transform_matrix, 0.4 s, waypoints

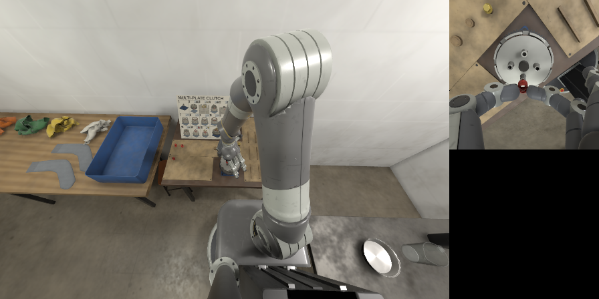R 420 152 130, 0 0 -100, -71 -70 0, 9, tips 0 -19 158, 30 101 173, 0 14 160, -30 100 174. Camera 10 158 874, 55 1 -84, 3 -100 0
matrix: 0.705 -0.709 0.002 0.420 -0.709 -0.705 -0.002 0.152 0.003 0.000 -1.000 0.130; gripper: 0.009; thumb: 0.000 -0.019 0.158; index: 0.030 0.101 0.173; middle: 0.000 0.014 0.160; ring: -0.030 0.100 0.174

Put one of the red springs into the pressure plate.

matrix: 0.705 -0.709 0.001 0.420 -0.709 -0.705 -0.002 0.151 0.003 0.001 -1.000 0.107; gripper: 0.000; thumb: 0.000 -0.016 0.156; index: 0.030 0.100 0.174; middle: 0.000 0.009 0.157
